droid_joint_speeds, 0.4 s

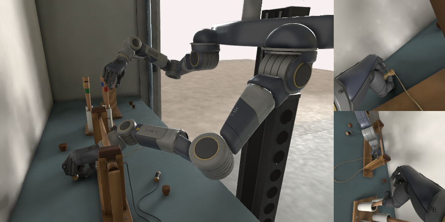R joints 83 75 -64 102 98 -73 -46, 470 -327 224, 32 -5 -95, 54 83 14, 22, tips 17 21 106, 17 73 108, 6 43 74, -10 40 66, -21 39 60. L joints 5 53 -78 64 -9 -57 78, 653 -31 7, 42 1 -91, -91 5 -42, 2, tips 18 -34 106, 18 -57 108, 7 -44 63, -10 -42 56, -22 -41 51. Torso joints 535. Base. Camera 584 643 449, -34 -88 -33, -93 36 0

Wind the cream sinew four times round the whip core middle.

[0.00, 0.00, 0.00, 0.00, 0.00, 0.00, 0.00, 0.77, 0.000, 0.000, 0.000, 0.000, 0.000, 0.000, 0.000, 0.000, 0.000, 0.000, 0.000, 0.000, 0.000, 0.000, 0.000, 0.01, -0.01, 0.00, 0.03, -0.05, -0.01, 0.03, 1.00, 0.000, 0.015, 0.010, -0.004, -0.018, 0.010, 0.000, 0.000, 0.000, 0.000, 0.000, 0.000, 0.000, 0.000, 0.000, 0.000, 0.000, 0.000, 0.000]
